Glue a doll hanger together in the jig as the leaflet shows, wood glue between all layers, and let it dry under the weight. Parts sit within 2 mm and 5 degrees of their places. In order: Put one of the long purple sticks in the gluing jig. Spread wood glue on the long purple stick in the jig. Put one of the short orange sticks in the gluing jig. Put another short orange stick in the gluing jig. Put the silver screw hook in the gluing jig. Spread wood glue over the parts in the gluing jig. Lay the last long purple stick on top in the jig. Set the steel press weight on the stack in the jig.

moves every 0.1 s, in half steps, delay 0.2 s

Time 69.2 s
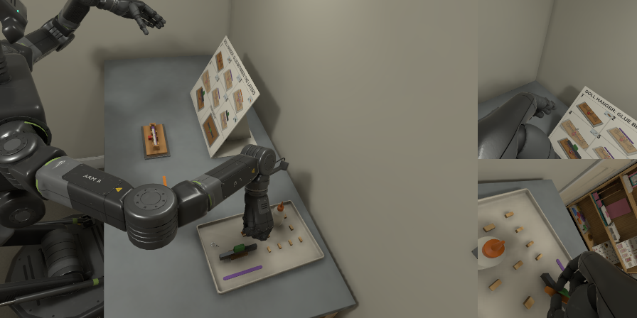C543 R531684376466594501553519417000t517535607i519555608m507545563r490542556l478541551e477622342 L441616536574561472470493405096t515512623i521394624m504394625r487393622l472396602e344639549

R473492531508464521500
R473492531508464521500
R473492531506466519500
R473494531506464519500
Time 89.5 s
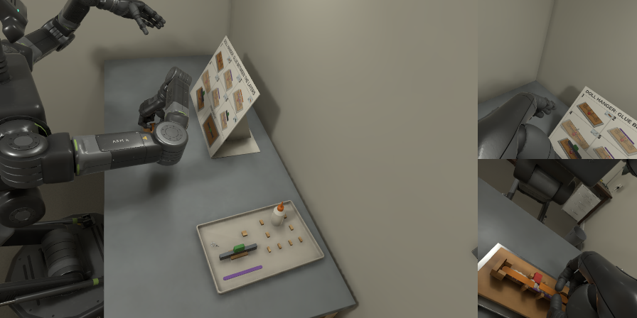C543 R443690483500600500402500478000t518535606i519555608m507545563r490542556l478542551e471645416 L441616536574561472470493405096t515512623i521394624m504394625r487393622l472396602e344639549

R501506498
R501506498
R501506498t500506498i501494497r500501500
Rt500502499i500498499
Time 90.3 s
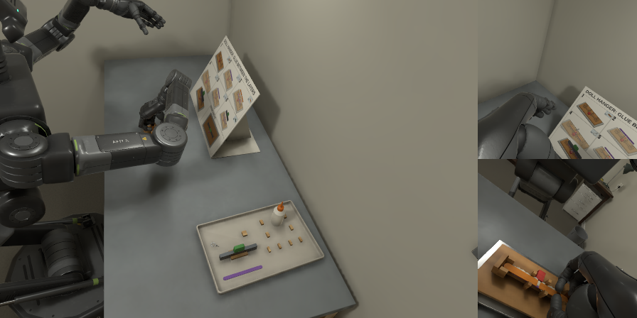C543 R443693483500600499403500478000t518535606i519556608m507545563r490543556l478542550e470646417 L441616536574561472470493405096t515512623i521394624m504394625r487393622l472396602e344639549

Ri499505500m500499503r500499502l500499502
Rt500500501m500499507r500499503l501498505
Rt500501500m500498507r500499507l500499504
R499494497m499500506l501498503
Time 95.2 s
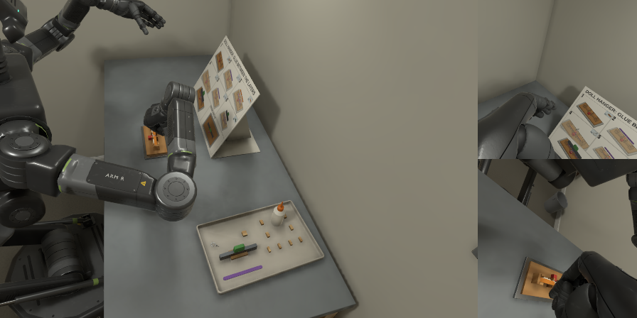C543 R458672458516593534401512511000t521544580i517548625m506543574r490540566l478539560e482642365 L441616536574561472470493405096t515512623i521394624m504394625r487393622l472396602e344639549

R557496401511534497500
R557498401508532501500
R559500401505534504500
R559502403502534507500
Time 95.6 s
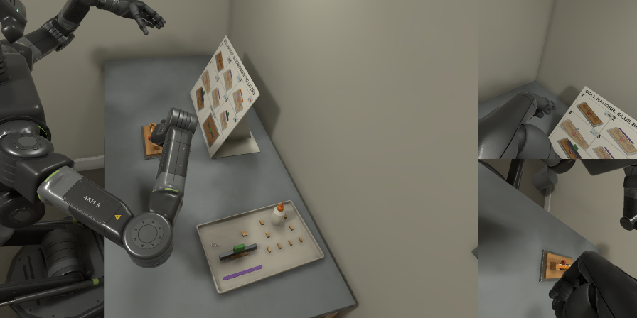C543 R471671436529587541408512538000t521544580i517548625m506543574r490540566l478539560e473640336 L441616536574561472470493405096t515512623i521394624m504394625r487393622l472396602e344639549

R561504404500534513500
R560506406499534516500
R559508408498534520500
R556508411497532522500
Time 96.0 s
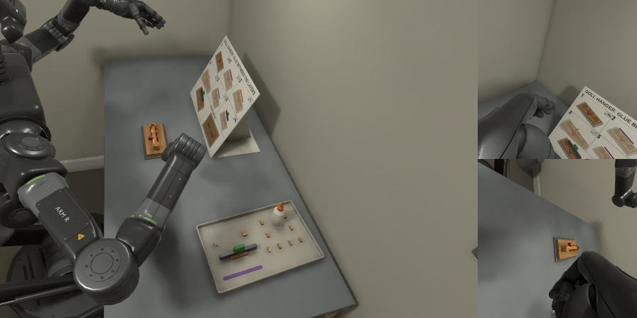C543 R483671417533587535419507559000t521544580i517548625m506543574r490540566l478539560e460633317 L441616536574561472470493405096t515512623i521394624m504394625r487393622l472396602e344639549

R552512416496530524500
R551514420498528527500
R548518423499528529500
R547520427499528529500
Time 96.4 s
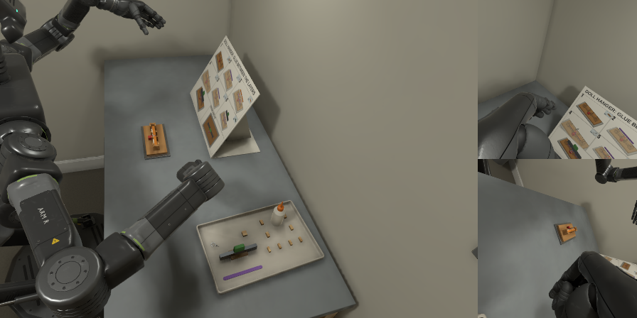C543 R494674398527592528434497575000t521544580i517548625m506543574r490540566l478539560e452627310 L441616536574561472470493405096t515512623i521394624m504394625r487393622l472396602e344639549

R545524433498526531500
R541530438500524532500
R538540441500522532500
R534546448501520530500
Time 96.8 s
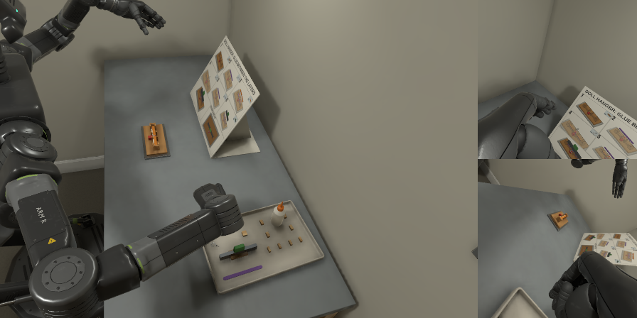C543 R504678383512596524452485586000t521544580i517548625m506543574r490540566l478539560e451626309 L441616536574561472470493405096t515512623i521394624m504394625r487393622l472396602e344639549

R524548464501514523500
R513540479499508515500
R504522493
R499504497499500502500
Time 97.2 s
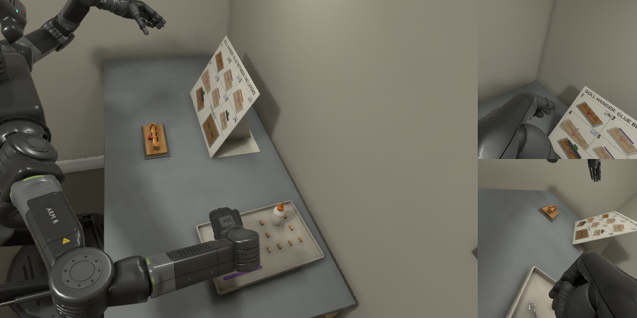C543 R510687373495597525468475591000t521544580i517548625m506543574r490540566l478539560e455631312 L441616536574561472470493405096t515512623i521394624m504394625r487393622l472396602e344639549

R498496499500500500500
hold
hold
hold
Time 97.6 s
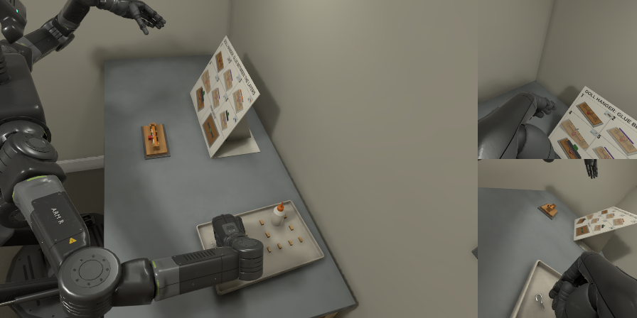C543 R511690372492597525470474592000t521544580i517548625m506543574r490540566l478539560e456633313 L441616536574561472470493405096t515512623i521394624m504394625r487393622l472396602e344639549

R497496501
R497496503
hold
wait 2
R492502498
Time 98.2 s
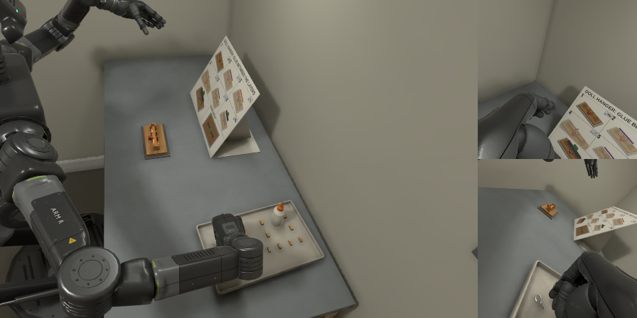C543 R511690372492597525470474592000t521544580i517548625m506543574r490540566l478539560e456633313 L441616536574561472470493405096t515512623i521394624m504394625r487393622l472396602e344639549

R487508494
R484512491
R485512493
R489510494
R492508498
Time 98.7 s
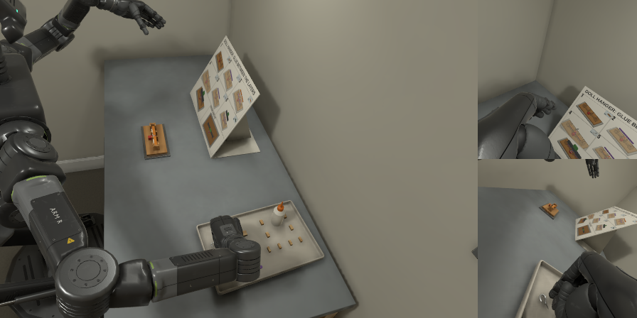C543 R509692371492597524470474592000t521544580i517548625m506543574r490540566l478539560e455632312 L441616536574561472470493405096t515512623i521394624m504394625r487393622l472396602e344639549

R496506499
R497506501
hold
hold
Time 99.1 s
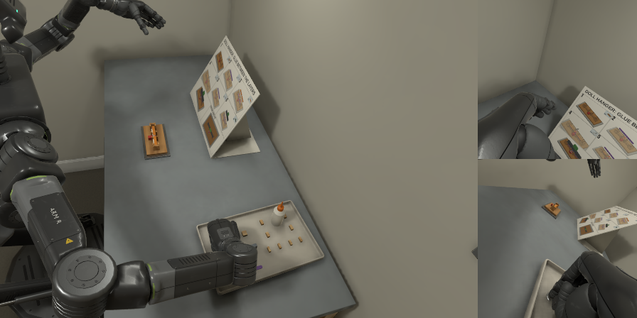C543 R508694370492597525470474592000t521544580i517548625m506543574r490540566l478539560e454632312 L441616536574561472470493405096t515512623i521394624m504394625r487393622l472396602e344639549

R505500504
R515500507
R520500511
R518500510
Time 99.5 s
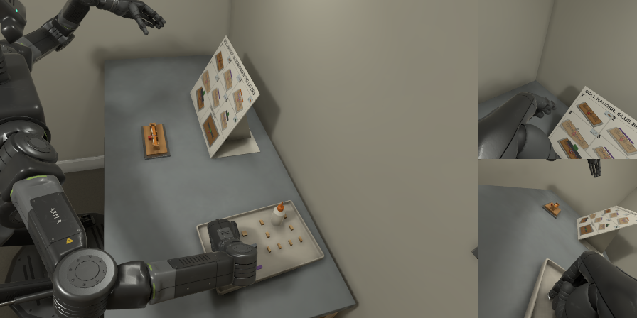C543 R508694371492597525470474592000t521544580i517548625m506543574r490540566l478539560e455632312 L441616536574561472470493405096t515512623i521394624m504394625r487393622l472396602e344639549

R510500507e511502510
hold
R499496502
R500494500
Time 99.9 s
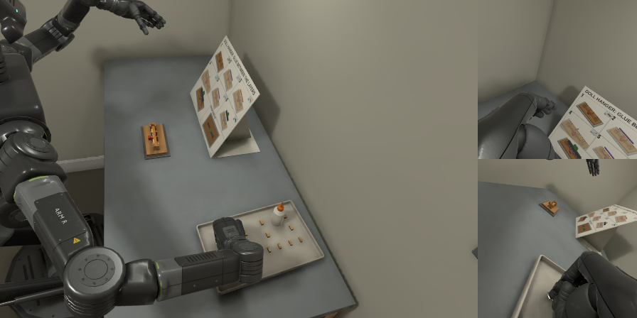C543 R511694372492597525470474592000t521544580i517547624m506543574r490540566l478539560e457634315 L441616536574561472470493405096t515512623i521394624m504394625r487393622l472396602e344639549

hold
hold
R497496501
hold
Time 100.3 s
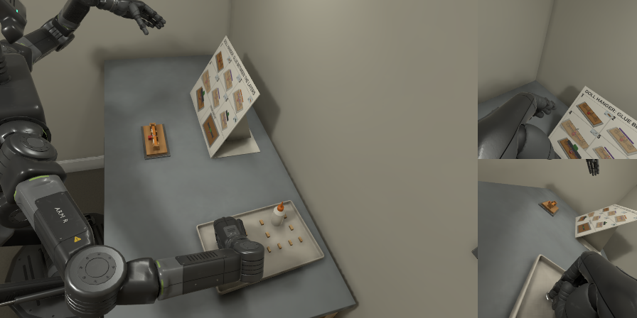C543 R512694372492597525470474592000t521544580i517548624m506543574r490540566l478539560e457634315 L441616536574561472470493405096t515512623i521394624m504394625r487393622l472396602e344639549

hold
R501488503
R506478506
R511474510
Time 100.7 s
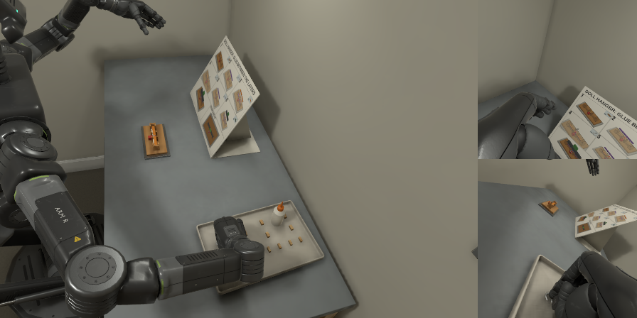C543 R512694373492597525470474592000t521544580i517548624m506543574r490540566l478539560e457634315 L441616536574561472470493405096t515512623i521394624m504394625r487393622l472396602e344639549

R513476513
R510484509
hold
hold
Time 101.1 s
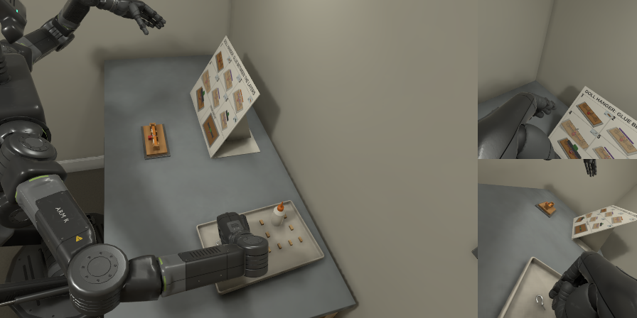C543 R514690374492597525470474592000t521544580i517548624m506543574r490540566l478539560e459634316 L441616536574561472470493405096t515512623i521394624m504394625r487393622l472396602e344639549

hold
R498480499
R498466499
R498468499
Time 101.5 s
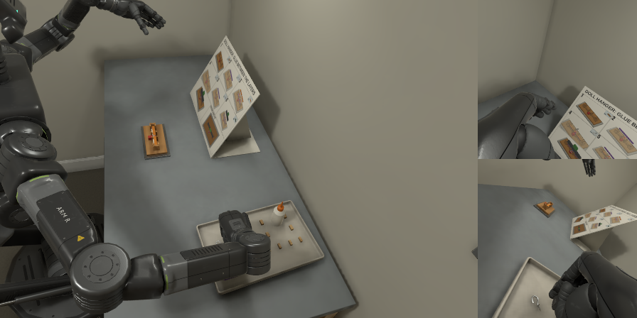C543 R515689375492597525470474592000t521544580i517548624m506543574r490540566l478539560e459635317 L441616536574561472470493405096t515512623i521394624m504394625r487393622l472396602e344639549

hold
hold
hold
Rt500500502i499503501
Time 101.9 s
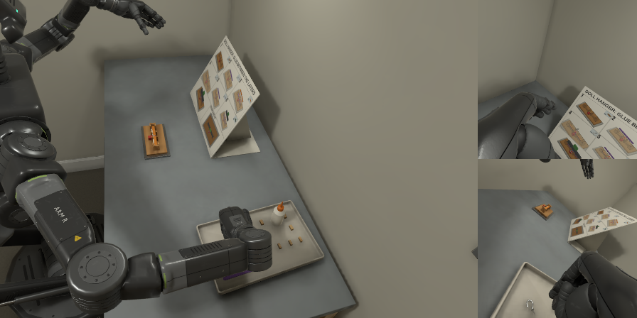C543 R515685374492597524470474592000t521544580i517548624m506543574r490540566l478539560e459633316 L441616536574561472470493405096t515512623i521394624m504394625r487393622l472396602e344639549

R497496501t499499516i498517504
Rt497483537i497538504
Rt495455540i499544500l501500500
Rt496449525i500538496
Rt498462506i501523495
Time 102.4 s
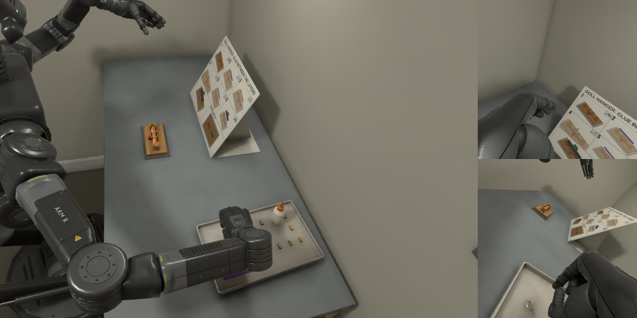C543 R515685375492597525470474592008t519536609i515574629m506543574r490540566l478539560e459634316 L441616536574561472470493405096t515512623i521394624m504394625r487393622l472396602e344639549

Rt499482498
hold
hold
R496494499498508499500t500506501i499499500
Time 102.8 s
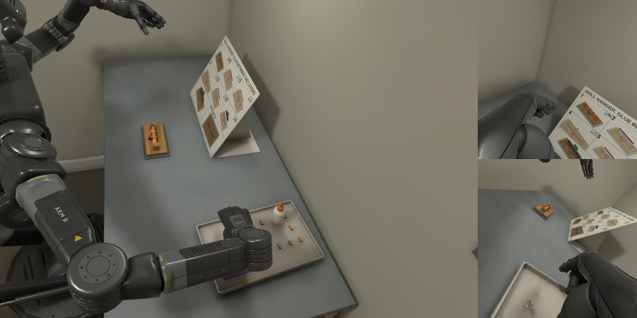C543 R515685375492597525470474592069t515488623i516601625m506543574r490540566l478538560e459634316 L441616536574561472470493405096t515512623i521394624m504394625r487393622l472396602e344639549

R496490499496516501500t500511501i499494500
R497490497491526501500t500513501i500490500
R499494496487532500500t500511498
R499498496487536500500t500511492i500496498
R499502496487536500500t501513483i500494490
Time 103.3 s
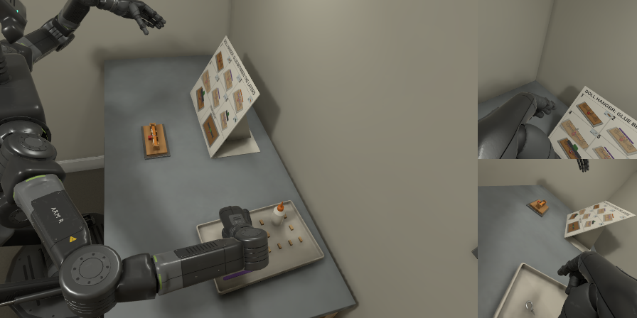C543 R515684374493597523476476594058t515496624i515595627m506543574r490540566l478538560e456631314 L441616536574561472470493405096t515512623i521394624m504394625r487393622l472396602e344639549

R497504495487536500500t501510485i501489482
R497506495487538500500t500510490i501490484
R499508496487538500500t500510496i501491491
R499512496487538500500t501511499i501490498
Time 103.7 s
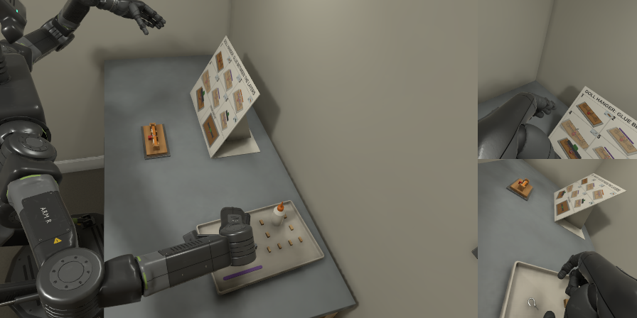C543 R515685373498599514503486599033t516515610i516581616m506543574r490540566l478538560e451627309 L441616536574561472470493405096t515512623i521394624m504394625r487393622l472396602e344639549

R499516496485536499500t501510500i501488500
R499522497487534500500t500498500i500499500r500500499l501501499
R499528497490528499500t500499499i500499499m500500498r500501498l501501498
R499530497494520500500t500496500i501497500m500501500r500501500l501500500
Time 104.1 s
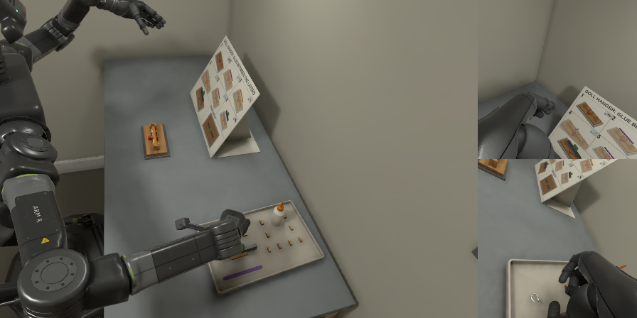C543 R515688372500600505529495596014t517527607i517568608m506543574r490540566l478538560e447623307 L441616536574561472470493405096t515512623i521394624m504394625r487393622l472396602e344639549

R498520499496512499500t501502500i501495500m500500501r500500501l500500501
Rt500504500m500500501
hold
Rt500501500
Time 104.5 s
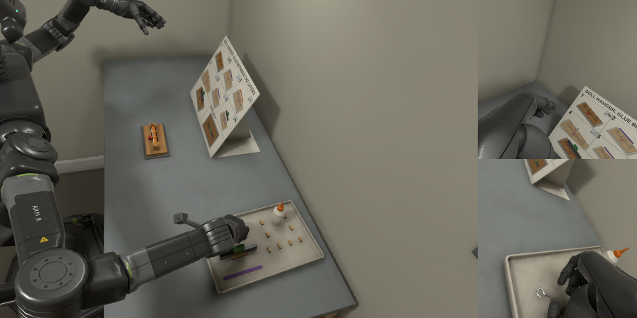C543 R516693371500600500543500590015t517525606i518565608m506544574r490540566l479539559e447623306 L441616536574561472470493405096t515512623i521394624m504394625r487393622l472396602e344639549

R498498499t500501499i500497499m500500499r500500499l500500499
Rt501500500i499500500m501500500r500500499
Ri500499500
Rt500501501i500501501m500500501r500500501l501500500
Rr500500501
hold
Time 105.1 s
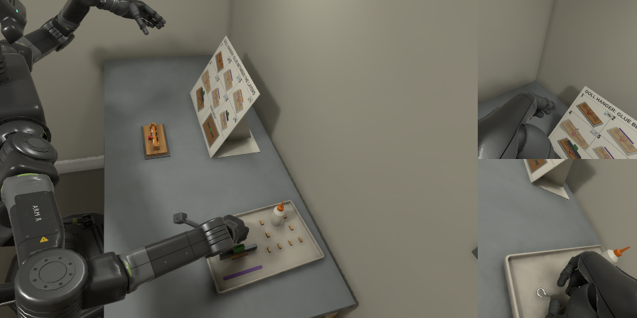C543 R516694371500600500544500590009t518529607i518564608m506543574r490540566l479539559e446623306 L441616536574561472470493405096t515512623i521394624m504394625r487393622l472396602e344639549

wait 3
R497498501
R493500502
R489502503
R489502503
R488502505
R488502505
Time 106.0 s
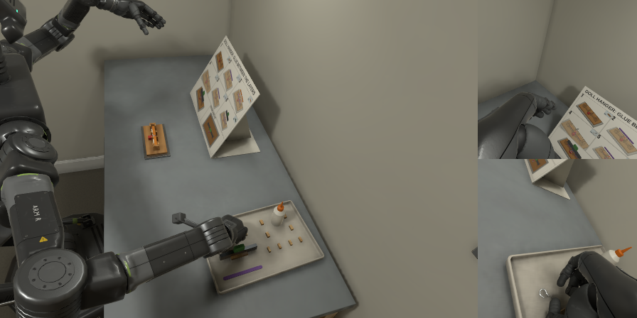C543 R515694371500600500544500590009t517530607i518564608m506543574r490540566l479539559e446622306 L441616536574561472470493405096t515512623i521394624m504394625r487393622l472396602e344639549

R489504503
R489504503
R491504503
R493506502
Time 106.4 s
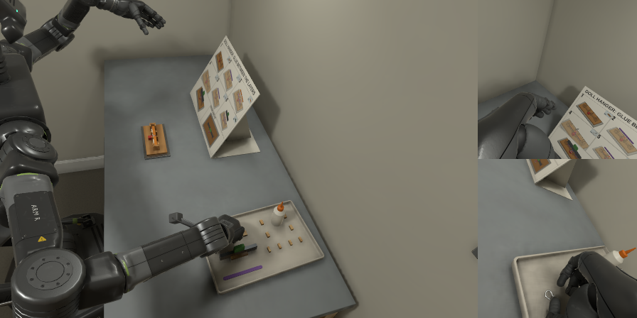C543 R513695372500600500544500590009t517530607i518564608m506543574r490540566l479539559e446622306 L441616536574561472470493405096t515512623i521394624m504394625r487393622l472396602e344639549

R496508501
R497508501
R497508501
R498508499
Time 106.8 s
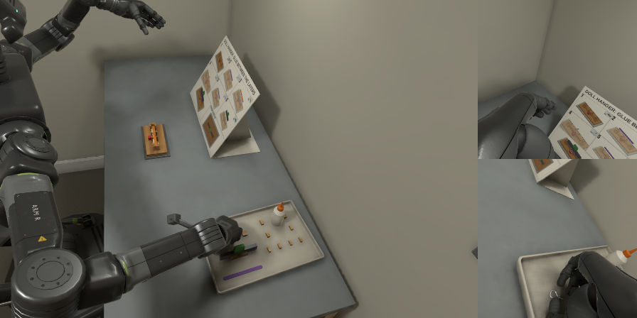C543 R512697372500600500544500590009t517530607i518564608m506543574r490540566l479539559e446622306 L441616536574561472470493405096t515512623i521394624m504394625r487393622l472396602e344639549

R498508499
R498506499
R498496499
R498496499
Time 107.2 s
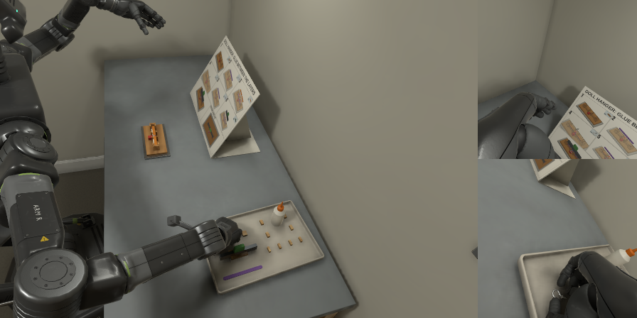C543 R512699372500600500544500590009t517530607i518564608m506543574r490540566l479539559e446622306 L441616536574561472470493405096t515512623i521394624m504394625r487393622l472396602e344639549

hold
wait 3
Rt500503500i500496500
Rt500505500i500495500
Ri500495500
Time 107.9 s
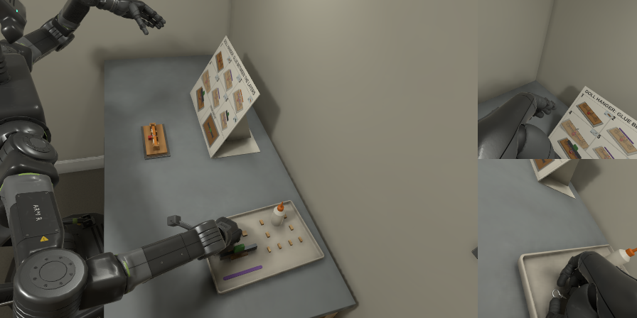C543 R512699372500600500544500590009t517530607i518564608m506543574r490540566l479539559e446622306 L441616536574561472470493405096t515512623i521394624m504394625r487393622l472396602e344639549

Ri501495500
Rt500502500i501495500
Rt500499500i500499500
Rt500500498i500498498m500500499r500500499
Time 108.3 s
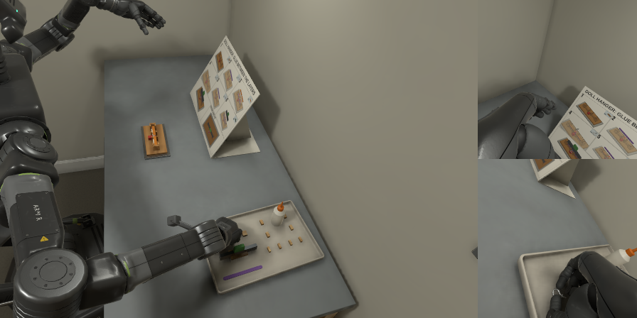C543 R512699372500600500544500590002t517534607i518559608m506543574r490540566l479539559e446622306 L441616536574561472470493405096t515512623i521394624m504394625r487393622l472396602e344639549

Rt500501498i500498498m500500497r500500497l500500498
R498496499t501503498i501496498
R498488499m500500497r500500497l500500497
R497480501m500500497r500500497
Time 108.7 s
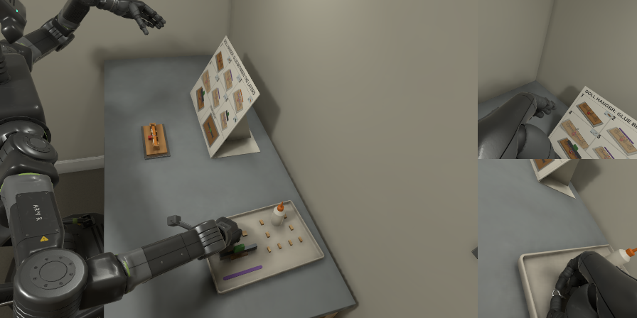C543 R512699372500600500544500590002t517533606i518557608m506543573r490540565l479539559e446622306 L441616536574561472470493405096t515512623i521394624m504394625r487393622l472396602e344639549

R499468502m500500497r500500497l501500498
R497466501m500500497l500501498
R498474499
Rm500501498r500501499l500501499
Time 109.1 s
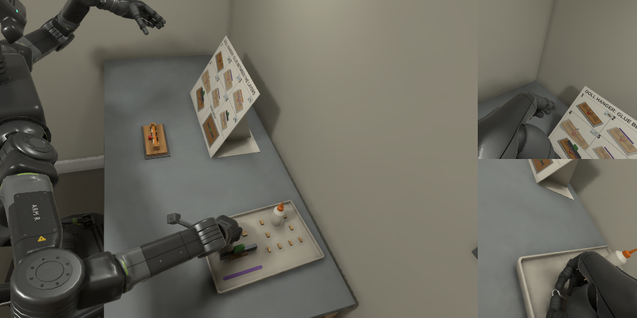C543 R511696372500600500544500590002t518534606i519557608m506543569r490540561l479539556e445621305 L441616536574561472470493405096t515512623i521394624m504394625r487393622l472396602e344639549

hold
hold
R492480512500498500500r500501499l500500499
R481462525500494500500
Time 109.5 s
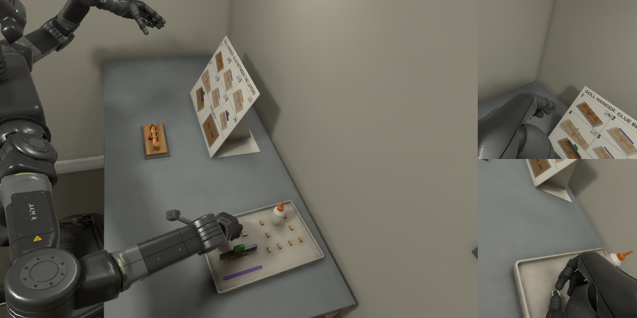C543 R511693372500600500544500590002t518534606i519557608m506544567r490541560l479541554e444620305 L441616536574561472470493405096t515512623i521394624m504394625r487393622l472396602e344639549

R464450553500490500500
R446452575499486502500
R435460590499482502500
R434470594500480500500
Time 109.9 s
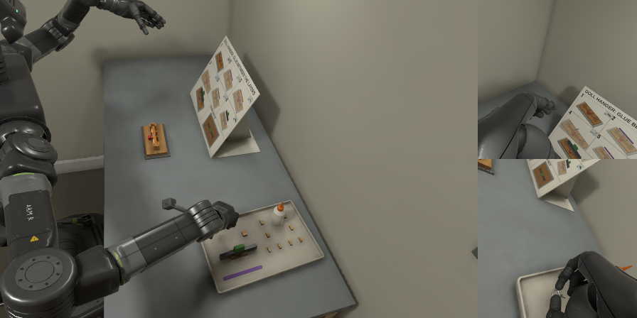C543 R507686379500600500539500592002t518534606i519557608m506544566r490541559l478540553e444620305 L441616536574561472470493405096t515512623i521394624m504394625r487393622l472396602e344639549

R433478598502480501500
R433482598502482501500
R431484597500482500500
R431488597500480500500
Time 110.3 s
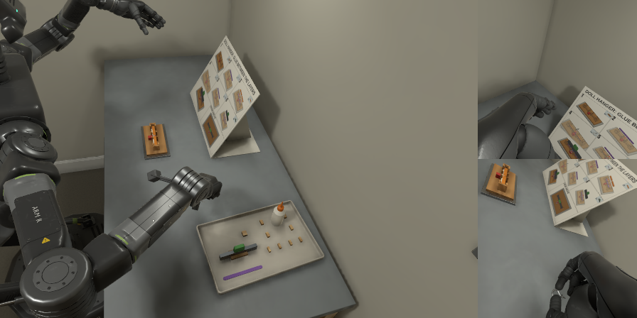C543 R494681398500600500527500596002t518534606i519557608m506544566r490541559l478540553e449624308 L441616536574561472470493405096t515512623i521394624m504394625r487393622l472396602e344639549

R431490597502480501500
R431492595502480501500e558550567
R431494597500482500500
R431498595500482500500
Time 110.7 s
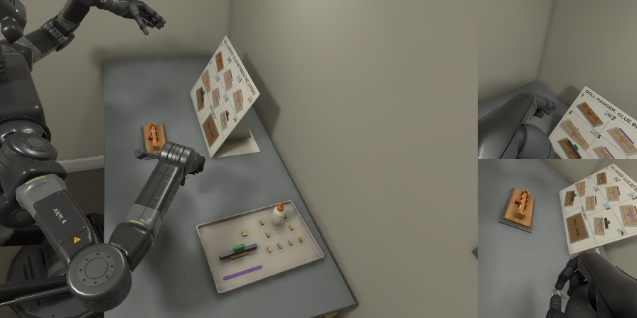C543 R481679418500600500514500599002t518534606i519557608m506544566r490541559l478540553e459635317 L441616536574561472470493405096t515512623i521394624m504394625r487393622l472396602e344639549

R431500597500480500500
R431502595502480501500
R431504597502480501500
R431508595500482500500
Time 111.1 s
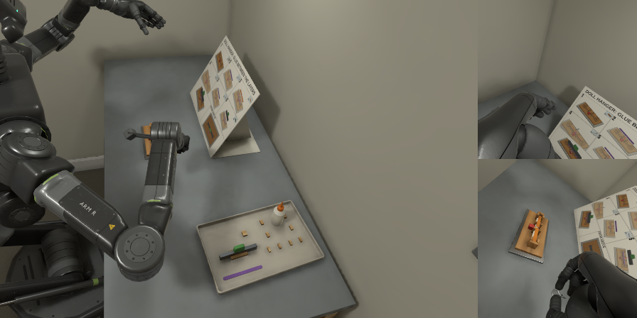C543 R467679437500600500500500600002t518534606i519557608m506544566r490541559l478540553e471645334 L441616536574561472470493405096t515512623i521394624m504394625r487393622l472396602e344639549

R431510595501482498500
R431512595501482498500e516524619
R432520594502480501500e507522616
R438526587502482501500
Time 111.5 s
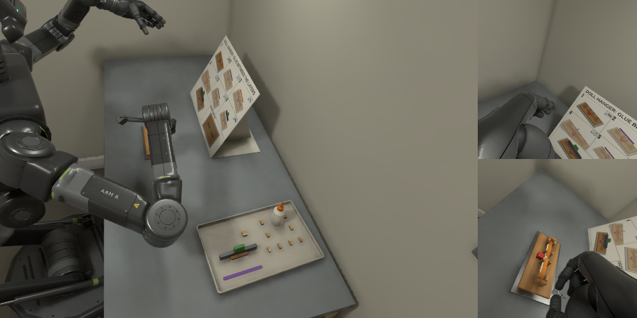C543 R454681457500600500488500599002t518534606i519557608m506544566r490541559l478540553e478653358 L441616536574561472470493405096t515512623i521394624m504394625r487393622l472396602e344639549

R451536566502486501500
R467534542
R484524518502496501500
hold
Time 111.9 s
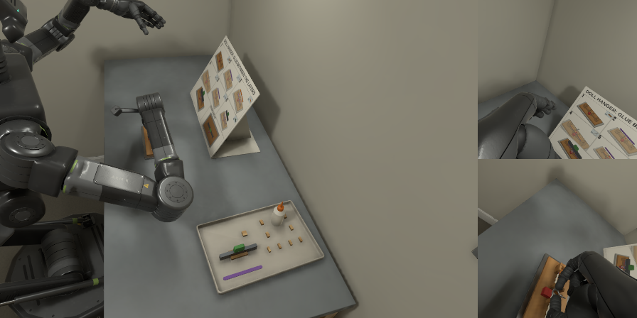C543 R443687473499600499477500597002t518534606i519557608m506544566r490541559l478540553e478658378 L441616536574561472470493405096t515512623i521394624m504394625r487393622l472396602e344639549

hold
hold
hold
R501498498
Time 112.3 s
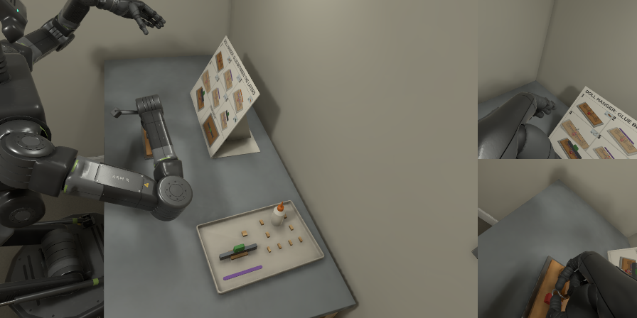C543 R442689474499600500476500597002t518534606i519557608m506544566r490541559l478540553e477660381 L441616536574561472470493405096t515512623i521394624m504394625r487393622l472396602e344639549

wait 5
R499498497499500497500
R499502496499502497500
R501504496
R501508496501504498500
R501508496
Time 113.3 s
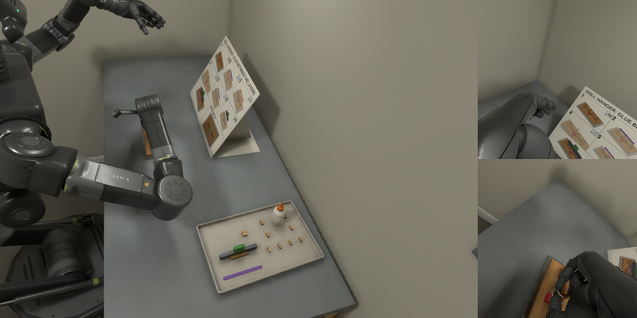C543 R442690474500600499476501597002t518534606i519557608m506544566r490541559l478540553e477660381 L441616536574561472470493405096t515512623i521394624m504394625r487393622l472396602e344639549

R499508497
R501508498
R501508498
R499508497
